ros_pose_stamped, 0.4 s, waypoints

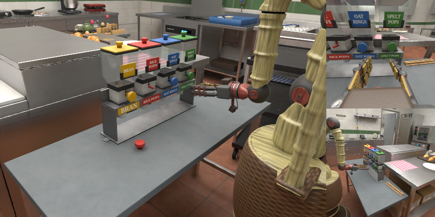R 492 -56 164, 98 1 -22, 2 -100 4, 58. Base. Camera -149 815 566, 64 -64 -43, -70 -72 3
pose: {position: {x: 0.4920, y: -0.0557, z: 0.1641}, orientation: {x: 0.781, y: 0.022, z: 0.624, w: 0.009}}
gripper: {position: 0.0584}
base: {forward: 0.0000, left: 0.0000, turn_left: 0.000}

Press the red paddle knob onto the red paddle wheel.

pose: {position: {x: 0.4776, y: 0.0596, z: 0.1152}, orientation: {x: 0.903, y: 0.026, z: 0.427, w: -0.036}}
base: {forward: -0.0001, left: 0.0000, turn_left: 0.000}
